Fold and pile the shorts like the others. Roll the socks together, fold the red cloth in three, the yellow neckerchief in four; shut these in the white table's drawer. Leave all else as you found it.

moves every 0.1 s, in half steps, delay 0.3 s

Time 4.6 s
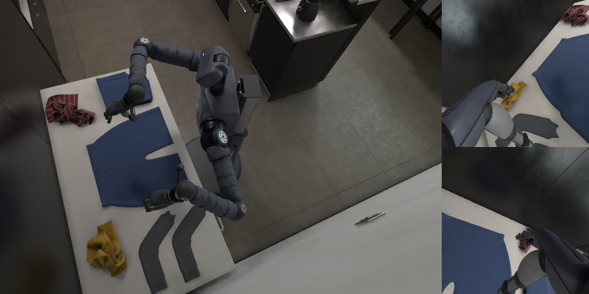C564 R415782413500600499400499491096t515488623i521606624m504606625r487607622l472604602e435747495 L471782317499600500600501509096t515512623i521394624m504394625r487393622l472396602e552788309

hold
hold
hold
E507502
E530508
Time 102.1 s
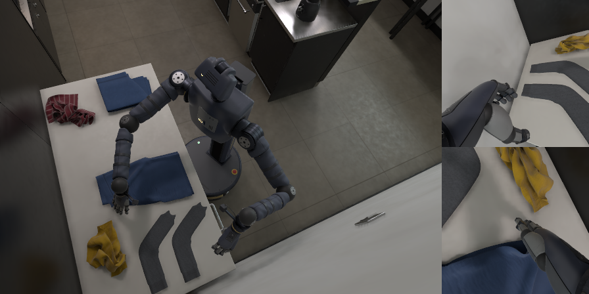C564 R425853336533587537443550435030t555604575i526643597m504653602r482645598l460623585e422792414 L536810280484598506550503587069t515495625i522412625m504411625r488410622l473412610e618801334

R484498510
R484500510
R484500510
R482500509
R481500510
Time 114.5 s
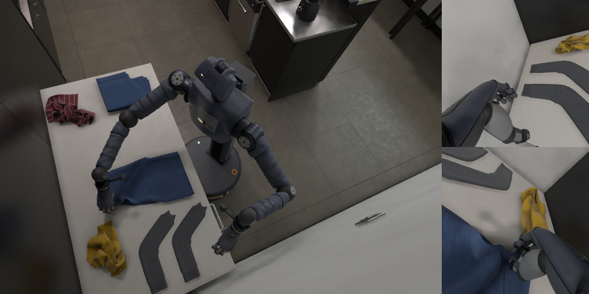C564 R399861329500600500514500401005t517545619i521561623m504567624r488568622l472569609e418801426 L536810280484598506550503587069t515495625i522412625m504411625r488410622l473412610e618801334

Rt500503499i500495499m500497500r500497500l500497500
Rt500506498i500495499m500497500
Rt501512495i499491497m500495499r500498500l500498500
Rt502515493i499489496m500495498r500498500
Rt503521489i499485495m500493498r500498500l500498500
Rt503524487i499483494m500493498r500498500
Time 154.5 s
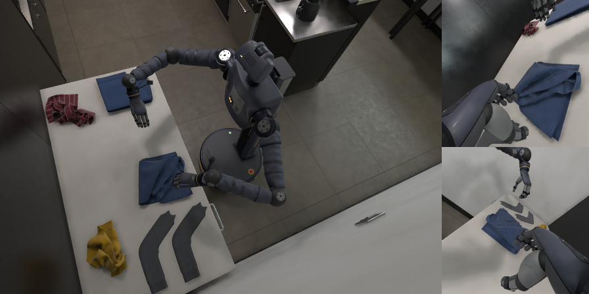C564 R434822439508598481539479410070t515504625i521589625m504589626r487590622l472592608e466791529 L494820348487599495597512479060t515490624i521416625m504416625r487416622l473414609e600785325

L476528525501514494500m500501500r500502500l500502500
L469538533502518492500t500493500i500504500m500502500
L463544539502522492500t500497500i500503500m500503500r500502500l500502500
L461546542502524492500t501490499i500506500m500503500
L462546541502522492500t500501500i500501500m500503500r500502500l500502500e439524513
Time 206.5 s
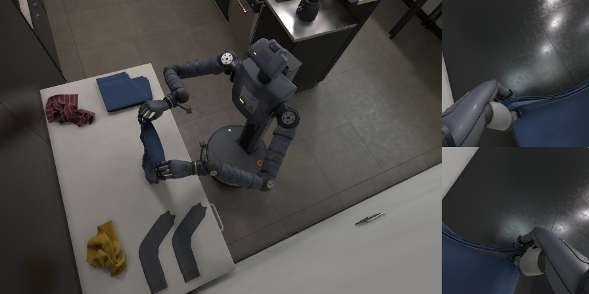C564 R450763400444556440444420477000t517549621i524560626m505557625r487552622l473554609e468796502 L471764348418557503556580523000t517456622i522441626m504442625r487448622l473446609e594798344

R551538522509500482500 L550538521507500480500
R550540521508500483500 L550540521507502480500
R548542519508500483500 L548542519509502482500
R547544518509500482500 L548544519508500483500
R545546517507500480500e505512494 L545546517506500482500
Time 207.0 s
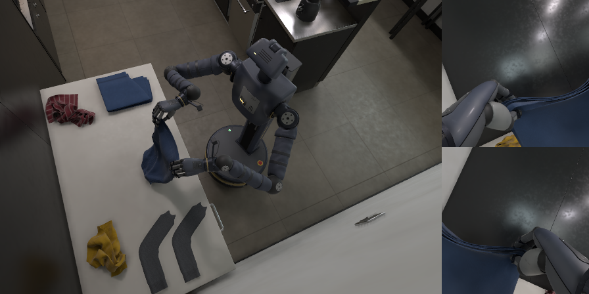C564 R464774406454569444432432472000t517550621i524560626m505557625r487552622l473554609e469799501 L485774354428569507568568529000t517456622i522441626m504442625r487448622l473446609e605800342

R542548517506500482500e506516499 L541548516506500482500
R538550516507500485500 L538550516508500483500
R533552516508500486500 L535552517507500485500e536502500
R532554514507500485500 L532554514505500486500
R530558513505500486500 L529558512505502486500
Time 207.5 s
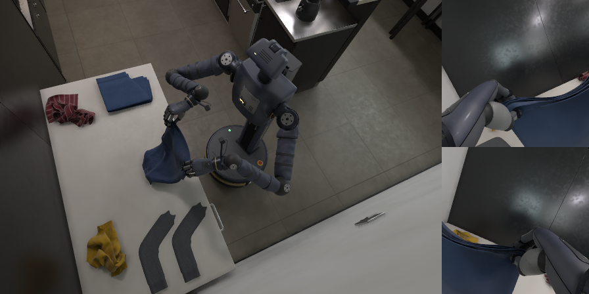C564 R476787411466579449422446468000t517550620i524560626m505557626r487552622l473554609e471804500 L497787359440579512577554533000t517456622i522441626m504442625r487448622l473446609e615801342

R529560512505500486500 L527560511505502486500
R523554510506500489500 L523554510504500488500
R518544506505500491500 L520544507503500490500
R512534504503500492500 L514532505503500492500
R509524505 L508524503
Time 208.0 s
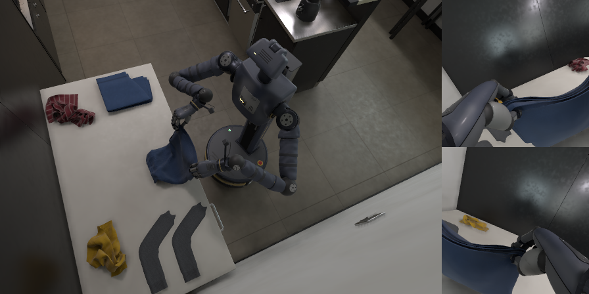C564 R485802414477585453416458466000t517550620i524560626m505557626r487552622l473554609e475812503 L506802362450585517584542535000t517456622i522441626m504442625r487448622l473446609e623804343

R503512502501500498500 L503514502501500498500
R502502501
hold
hold
R500500500
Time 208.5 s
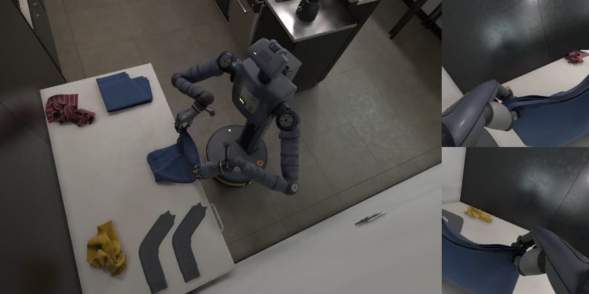C564 R487809415480587455414462465000t517550620i524560626m505557626r487552622l473554609e477815504 L508809364454587518585538535000t517456622i522441626m504442625r487448622l473446609e625805343

hold
hold
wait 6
R497504500501500498500 L497504498500500497500
R492510497501500496500 L492510497501500496500
R488518496501500496500e499498514 L488518496502500494500
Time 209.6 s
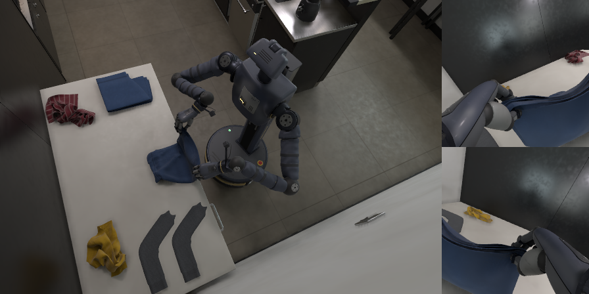C564 R487809415480587455414462465000t517550620i524560626m505557626r487552622l473554609e477815504 L508809364454587518586538535000t517456622i522441626m504442625r487448622l473446609e625805343

R484524495502500494500 L484524495502500494500
R480530493503500492500 L480530493503500492500
R476534489505500491500 L477534490503500492500
R473536489503500490500 L473534489505500491500
R472534491503500490500 L471534488505500491500
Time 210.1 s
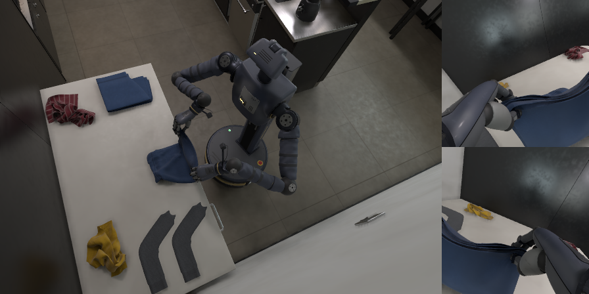C564 R484814414484589456413466464000t517550620i524560626m505557626r487552622l473554609e477815507 L506814362458589520587533536000t517456622i522441626m504442625r487448622l473446609e622806344

R470534490503500490500 L471532488503500490500
R469532488505500491500 L471534488503500490500
R470532487505500491500l500499500 L470532487505500491500
R470532487505500491500 L468532486505498491500
R467530487503500490500e498496503 L467532487503498490500
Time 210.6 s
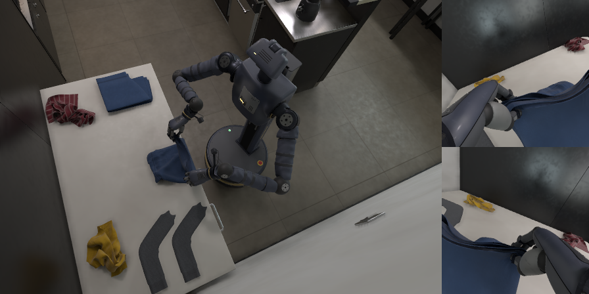C564 R477823411492591460410476463000t517550620i524560626m505557626r487552622l473554609e478816511 L499823360466591523590524537000t517456622i522441626m504442625r487448622l473446609e615808345

R467530487503500490500e496494499 L467530487503500490500
R467530487503500490500 L467528487503500490500
R467530487504500488500 L467530487506500489500
R467530487506502489500 L468530486506500489500
R470530487506502489500 L470532487504500488500
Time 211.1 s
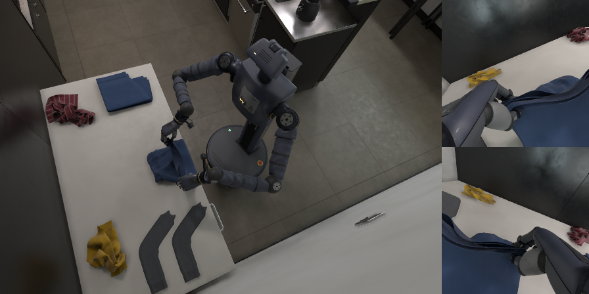C564 R469832408501593463409486462000t517550620i524560626m505557626r487552622l473553609e478816511 L490832356475593527592514538000t517456622i522441626m504442625r487448622l473446609e605809346

R470532487504500488500 L471534488504500488500
R469532488504500488500 L471534488504500488500
R470534490505500486500 L470534487505498486500
R471534488507500485500 L470534487507498485500
R471536488507500485500 L470536487505500484500
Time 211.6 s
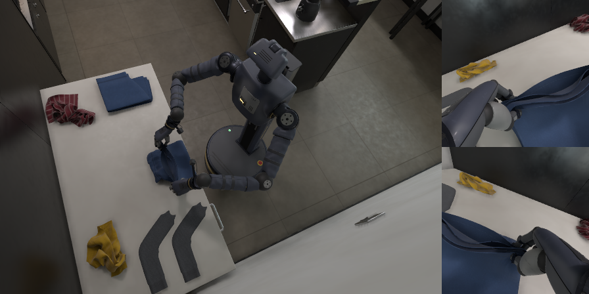C564 R460842404512594468408499462000t517550620i524560626m505557626r487552622l473553609e478816508 L482842352486594532593501538000t517455622i522441626m504442625r487448622l473446609e591808350

R471536488507500485500 L471534488505500484500i498527488
R476530489505500484500 L476530492507500485500
R480524493505500486500 L480526493505500486500
R486518495505500491500 L485520493503500490500t505466479m501512495l500501500
R490514497502500494500 L489512494502500494500
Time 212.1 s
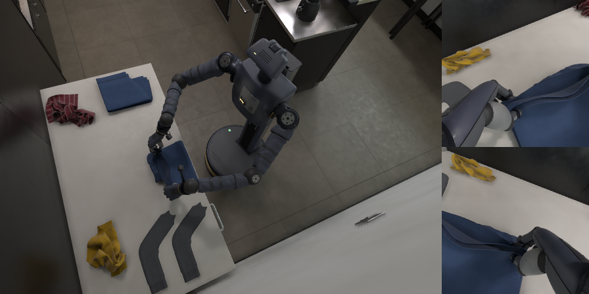C564 R454850402525593473409514462000t517550620i525560626m505557626r487552622l473553609e478816503 L475850350499593537592486538000t516455622i521441626m504442625r487448622l473446609e578805355

R494506498 Li500528487
Lt505465478m501512494r501501500
L500500500
hold
L500500500498500499500
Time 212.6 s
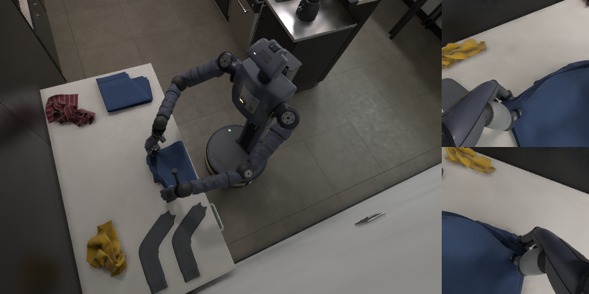C564 R451854401531592476410521462000t517550620i525560626m505557626r487552622l473553609e478816500 L472854349505592540591479537000t516456622i520441626m504443625r487448622l473447609e569802360

hold
R500502500
R498502499
hold
R500500500
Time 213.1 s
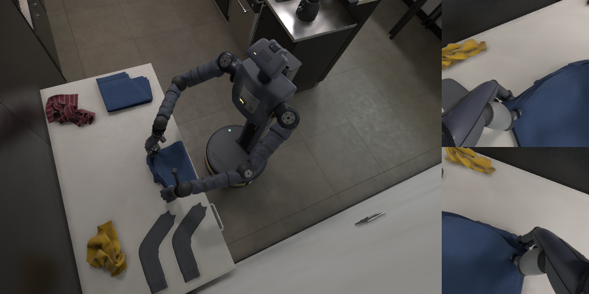C564 R451854400531592476410521462000t517550620i525560626m505557626r487552622l473553609e478816500 L472854348505592539590479537000t516455622i520441626m505443625r488449622l473447609e569802360

hold
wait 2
R502494501500500503500 L503494502500500503500
R506486502498500506500 L508488503498500506500
R512480504495500509500e497494518 L512480504495500509500
R517474508496500512500 L516474505495500514500
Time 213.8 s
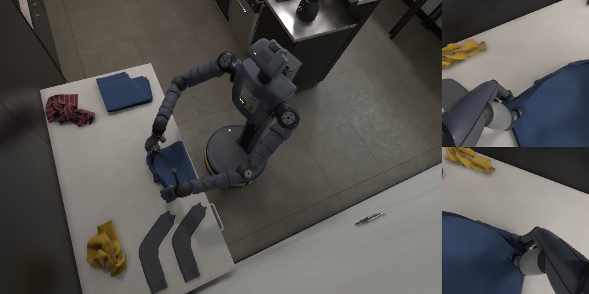C564 R451854400531592476410520462000t517550620i525560626m505557626r487552622l473553609e478816500 L472854349505592539591479537000t516455622i520441626m505443625r488449622l473447609e569802360

R521468509495500514500 L521468509495500516500e554510469
R527468511493500515500 L524466511496500515500i499528487
R529468512495500514500 L529468512495500514500
R530470513496500512500 L530470513494500511500
R529472512497500508500 L530472513497500508500
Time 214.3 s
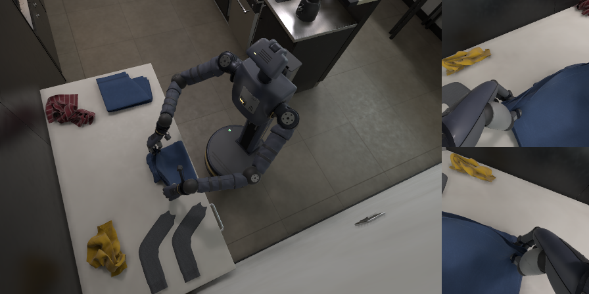C564 R454849402523593473408511462000t517550620i525560626m505557626r487552622l473553609e477815503 L475849350496593535592490538000t516455622i520441626m505443625r488449622l473447609e579805355

R530476513496500505500 L530474513499500504500
R535478514 L535476514500500503500
R538480516 L539480515
R533484513 L533486513
R523492510 L521492509
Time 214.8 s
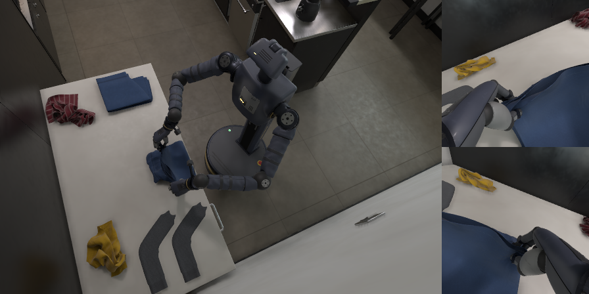C564 R461841405513594468408500462000t517550620i525560626m505557626r487552622l473553609e478816508 L483841353488594531592499538000t517456622i522441626m505443625r488449622l473447609e591806349

R509502505502500497500 L509502505502500497500
R500512500504500495500 L500510500502500494500
R494520495503500492500 L492520497503502492500
R489528494504500488500 L488528496505502491500
R480536493505500486500 L480536493505500486500
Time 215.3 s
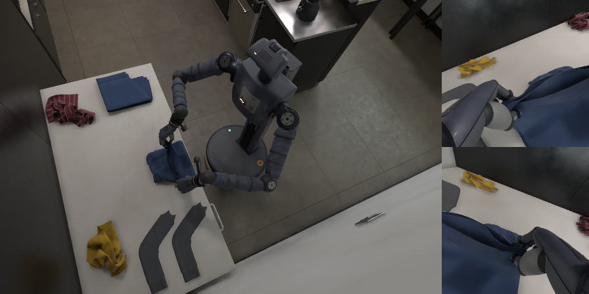C564 R468838408514594469408501462000t517550620i525560626m505557626r487552622l473553609e478816510 L490838356487594532592499539000t517456622i522441626m505443625r488449622l473447609e598807347

R475542490505500486500 L475542490507500485500
R471544488505500486500 L470544490505500486500
R469542488505500486500 L471542488504500488500
R473534489505500491500e497496485 L474534488503500490500
R480524493502500494500 L479526491502500491500
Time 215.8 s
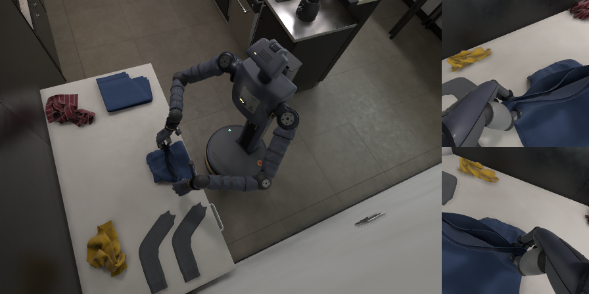C564 R465846406523593473408512462000t517550620i525560626m505557626r487552622l473553609e479817508 L486846354497593536592488538000t517456622i522441626m505443625r488449622l473447609e590807350

R490512497501500496500 L490514497
hold
hold
hold
R500500500
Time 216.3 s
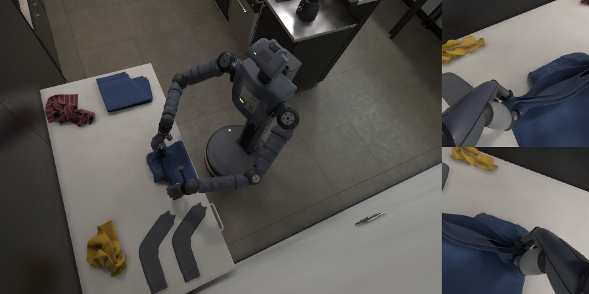C564 R459854404531592476410521463000t517550620i525560626m505557626r487552622l473553609e479817504 L480854352506592539591479537000t517456622i522441626m505443625r488449622l473447609e579806355

hold
hold
hold
hold
hold
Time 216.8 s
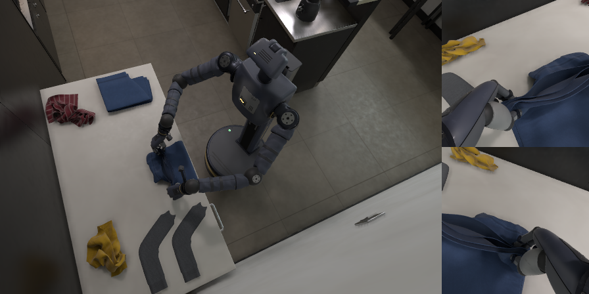C564 R459854404531592476410521463000t517550620i525560626m505557626r487552622l473553609e479817504 L480854352505592539591479537000t517456622i522441626m505443625r488449622l473447609e579806355

R504494501500500503500 L503494500500500503500
R506488502499500504500 L506488502
R509480505498500506500 L510480503499500504500
R512474507498500506500 L514474505497500508500
R520466507497500508500 L518466509495500509500
R522462507495500509500 L523462510495500509500
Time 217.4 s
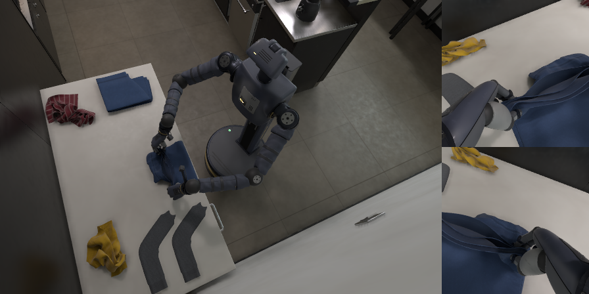C564 R460853404529592475409519462000t517550620i525560626m505557626r487552622l473553609e478817505 L481853352504592539591481537000t517456622i522441626m505443625r488449622l473447609e582806354

R523460510496500512500 L524458508496500512500e540496478
R524460511496500512500 L523460510496500512500e541494479
R525460510494500511500 L524460511496500512500
R525462510494500511500 L524462511497500510500
R524462511496500512500 L525462510496500512500
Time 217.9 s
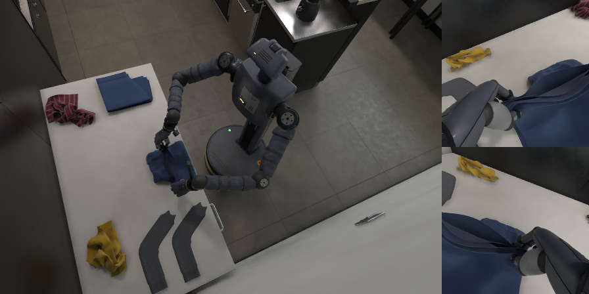C564 R464844406522594472408511462000t517550620i525560626m505557626r487552622l473553609e478816508 L485844354496593535592490538000t517456622i522441626m505443625r488449622l473447609e590806350

R526462512496500512500 L527460511496500512500
R527458511495500514500 L527458511495500514500
R529456512493500515500 L529456512493500515500
R529456512493500515500 L529456512493500515500
R531456512493500515500e493490500 L530456513493500515500
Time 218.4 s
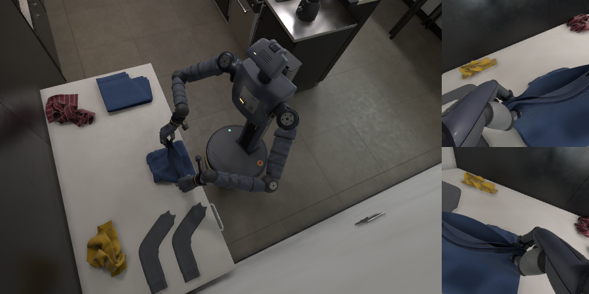C564 R471833409511594468408497462000t517550620i525560626m505557626r487552622l473553609e477815510 L492833357484594531592503538000t517456622i522441626m505443625r488449622l473447609e602805345

R531458512493500515500 L530458513495500516500
R530460513495500516500 L530462513495500516500
R530468513495498514500 L531468512496502512500
R531474512495498509500 L531474512495502509500
R531486512498500506500 L530486513498500506500
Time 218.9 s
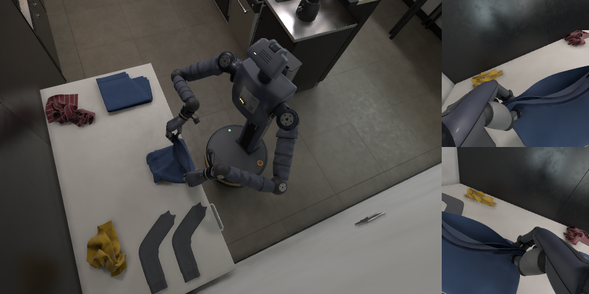C564 R477822411498592462409483463000t517550620i524560626m505557626r487552622l473553609e476814510 L499822360472593525591517538000t517456622i522441626m505443625r488449622l473447609e611805344

R533498513 L530498513
R532516514 L533516513
R530530513 L530528513
R515538507502500497500 L517538508502500497500
R498542499503500492500 L497542500503500492500
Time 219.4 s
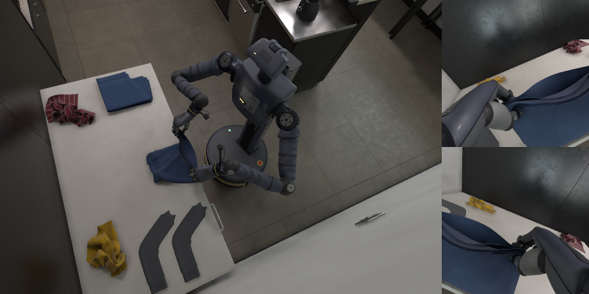C564 R485817415491591459411474463000t517550620i524560626m505557626r487552622l473553609e477815508 L507817363465591523589525537000t517456622i522441626m505443625r488449622l473447609e621804343

R482542494504500488500e503500520 L482542494504500488500
R476540492505500486500e498496516 L477540490505500486500
R473534489505500486500 L473534489505500486500
R471528488504500488500 L471528488504500488500
R465524486504500488500 L465524486503500490500
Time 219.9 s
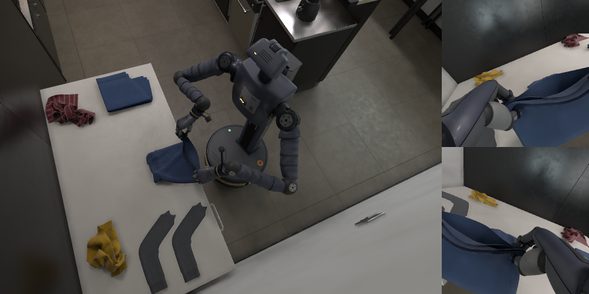C564 R488827416495592461410480463000t517550620i524560626m505557626r487552622l473553609e480818511 L509827364469592525590520538000t517456622i522441626m505443625r488449622l473447609e623807344

R461524485504500488500 L462524484503500490500
R459522484505500491500 L459524484505500491500e453496502
R459524484505500491500 L459522484505500491500
R462524484503500490500 L462524484504500488500
R463524486503500490500 L464526485504500488500
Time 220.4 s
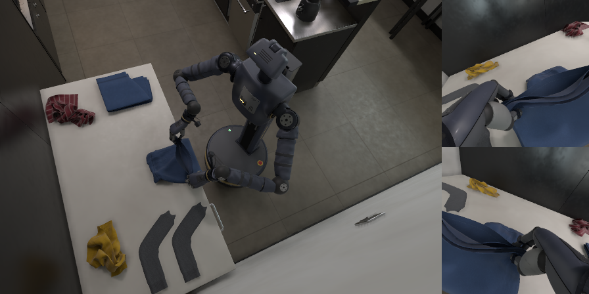C564 R480835412506594465408492462000t517550620i525560626m505557626r487552622l473553609e479817513 L501835361480594529592508538000t517456622i522441626m505443625r488449622l473447609e612808345

R464526488504500488500 L465526486505500491500
R465528486504500488500 L465528486505500491500
R468528486506500489500 L467528484504500488500
R468528486506500489500e497494485 L467530487504500488500
R467530487504502488500e497494485 L467530487504500488500
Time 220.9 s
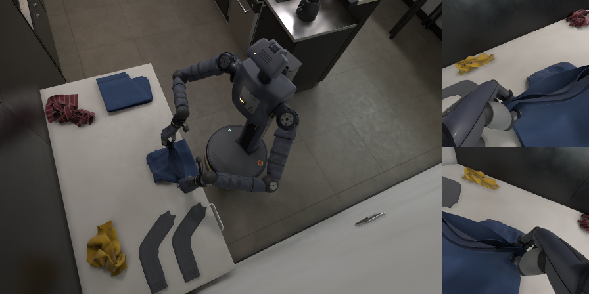C564 R470842408516594469408503462000t517550620i525560626m505557626r487552622l473553609e478817511 L492842357489594533593497538000t517456622i522441626m505443625r488449622l473447609e599808347

R469530488504502488500 L470530487504498488500
R473528489503500490500 L474528488503498490500
R477522490503500492500 L477522490503500490500
R482516494502500494500 L485516493503500492500
R488512496501500496500 L488510496501500496500
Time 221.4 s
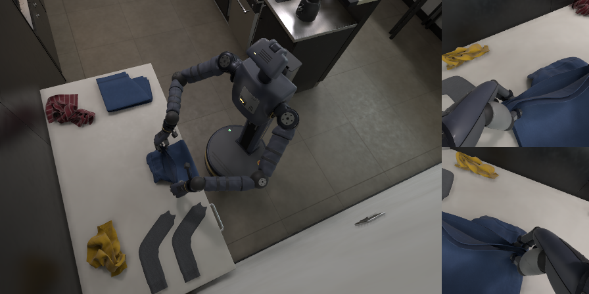C564 R461851405527593474409516462000t517550620i525560626m505557626r487552622l473553609e478816506 L482851353500593538591484538000t517456622i522441626m505443625r488449622l473447609e583806353

L494506498
hold
hold
R500500500
hold
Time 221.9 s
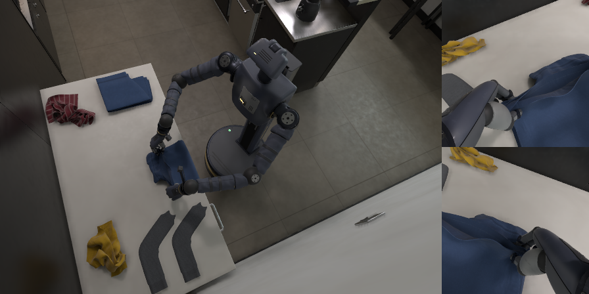C564 R458854403531592475410521462000t517550620i525560626m505557626r487552622l473553609e478816504 L479854352505592539591479537000t517456622i522441626m505443625r488449622l473447609e578805355

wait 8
Rt504529481 Lt504466479
Rt502519489i495480492m500491495r500501500l500502500 L500500500t502475487i498521491m500509496r500499499l499499500
Rt500499500i496492497m499498498r500506500l500506500 Lt499496498i499508496m499502498r500494499l499494500
Rt499486504i497498499m499502500r500508500l500506500 Lt498509502i499500499m499498500r500492500l500495500
Rt499483504i499498499m500503500l500507500 L498500499t498511503i500500499r500493500l500494500
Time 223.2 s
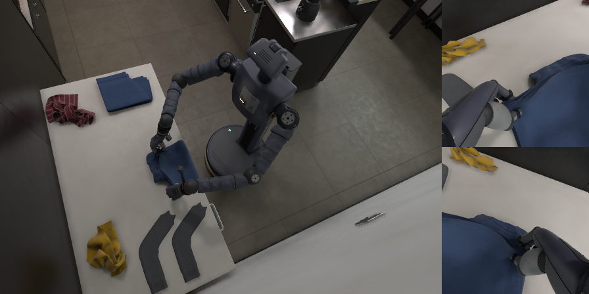C564 R458854403531592475410520463000t517550620i525560626m505557626r487552622l473553609e478816504 L479854352505592539591479537000t517456622i522441626m505443625r488449622l473447609e578805355

Rt499484504 Lt498511502l500495500
Rt500492502 Lt499506501i500499500
R500500500t500499500 Lt500501500
Rt500500499i500503500m500502500r500503500l500503500 Lt500501500i500497500m500497500r500497500l500497500
R498500499
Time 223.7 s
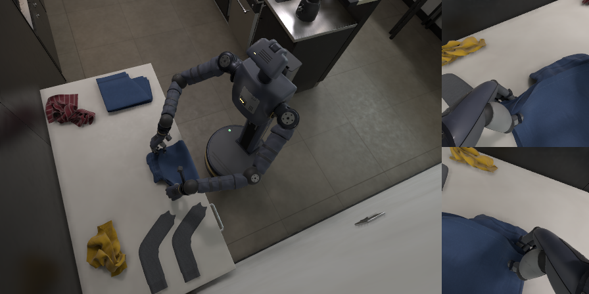C564 R458854403531592475410520463010t515534624i521559625m504559625r487560622l473561609e478816504 L479854351505592539590479537010t515466625i521441625m504441625r488441621l473440609e578805355

Ri500502500l500502500
hold
Rt500497500i500502500m500503500r500502500l500502500 Lt500502500i500498500m500498500r500498500l500498500
L498500499
R498500499t500496500i500504500m500505500r500504500l500504500 Lt500504500i500496500m500496500r500496500l500496500
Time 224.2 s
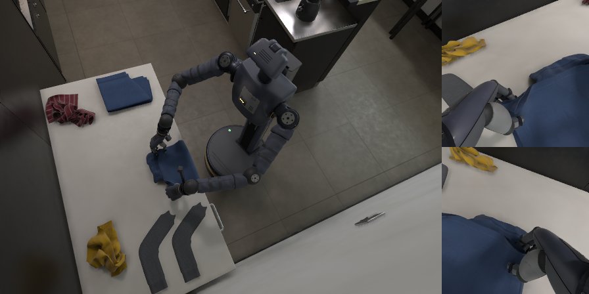C564 R457854403531592475410520463015t515532624i521562625m504562625r487563622l472565609e478816504 L479854351505592539591479537016t515469625i521438625m504438625r488437621l473435609e578805355

R496500499 L497498500
Rt500496500i500505500m500504500r500505500l500505500 L496498499t500504500i500496500m500496500r500496500l500496500
R496498499m500503500 Lt500503500i500496500m500496500r500496500l500496500
R494494498502498501500t500495500i500504500m500504500r500504500l500504500 L494496498499502502500t500504500i500496500m500496500r500496500l500496500
R489478494502492507500i500503500m500504500r500503500l500503500 L488478496495508504500t500504500i500496500m500496500r500496500l500496500
R485460491503484512500t500495500i500504500m500504500r500504500l500504500 L482458494490516507500t500504500i500497500m500497500r500497500l500497500
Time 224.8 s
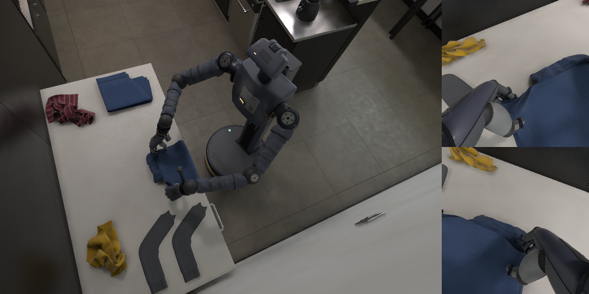C564 R457854403531592475410520462025t515527624i521567625m504567625r487567622l472569609e478816504 L478854351505592539590479537025t515473625i521433625m504433625r488433621l473431609e577804356

R482450491504476518500i500504500m500504500r500504500l500504500 L479450494486524512500t500504500i500496500m500496500r500496500l500496500
R485456493504472521500t501500500i500501500m501500500r500500499l500501500 L484456498483528512500t500501500i499500500m501500500r499500500l500499500
R497474498504472521500i500499500m500499500l500499500 L493472502481526511500i500501500m500501500r500501500l500501500
R509490502504474518500t500504500i500496500m500496500r500496500l500496500 L505490509483524509500t501496500i500504500m500504500r500504500l500504500
R522500504505476516500t501511498i500494499m500497499 L517502518484524508500t501489498i500505499m500502499
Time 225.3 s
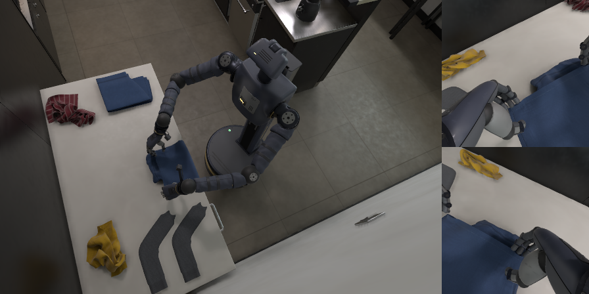C564 R453846401524595482414512451038t514521624i521574625m504574625r487574622l472576609e474811501 L474846349504595531596488526037t515479625i521427625m504427625r488426622l473424609e574800356

R530504508507476518500t500503500i500496500m500496500r500497500l500496500 L523504526484526508500t500496500i500504500m500504500r500504500l500503500
R540506513509476517500t500501500i500498500m500499500r500497500l500497500 L531506532482524507500t500492498i500505499r500503500l500503500
R547510518511476516500t501510498i500494499m500496499r500496500l500496500 L536510538481524505500t501483495i500509498m500505499r500504500l500504500e542512482
R548512517509480515500t500501501i500497500m500496500 L539512541483520502500t500499500i500501500m500501500
R543512516509484512500t500505499i500496499m500498500r500497500l500497500e499498512 L538510536489516501500t501492498i500505499m500503499r500503500l500503500
